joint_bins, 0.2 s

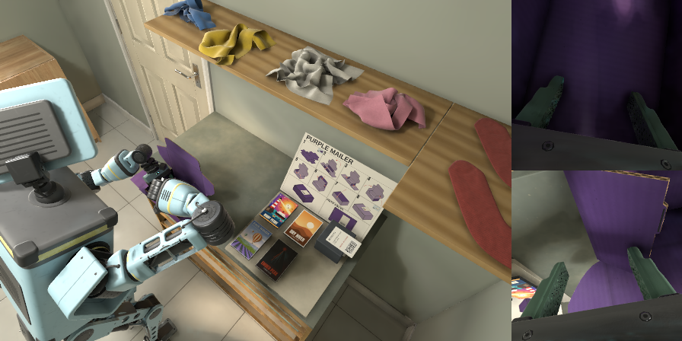R joints 133 31 -117 131 60 -73 106, 453 -115 968, 53 0 -85, -1 100 -1, 68. L joints 49 18 -29 107 59 -95 137, 450 62 858, 0 -57 -82, -100 0 0, 72. Torso joints 439. Base. Camera 103 -748 2015, 47 40 -79, 65 -76 1

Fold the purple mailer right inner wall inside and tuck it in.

122 127 125 127 120 128 131 185 128 128 128 128 128 128 128 167 128 128 128 128
